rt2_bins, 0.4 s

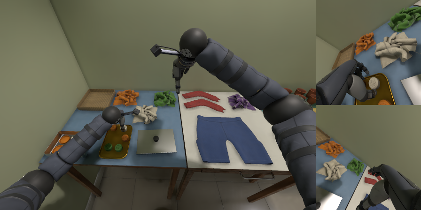R 606 -76 323, 0 0 -100, 100 0 0, 96, tips 15 -12 123, 21 106 124, 4 106 125, -13 107 122, -28 104 102. L 591 204 50, 0 0 -100, -97 -26 0, 32, tips 15 -15 125, 15 -79 125, 6 -44 74, -10 -40 66, -21 -39 59. Base. Head 0 43. Camera 133 1 634, 73 1 -68, 1 -100 0

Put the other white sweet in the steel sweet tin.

0 128 128 128 128 128 128 0 128 128 128 128 128 128 128 128 128 128 128 128 128 128 128 128 128 111 128 128 128 166 128 128 128 128 128 128 128 128 128 128 128 128 128 128 128 128 128 128 128 128
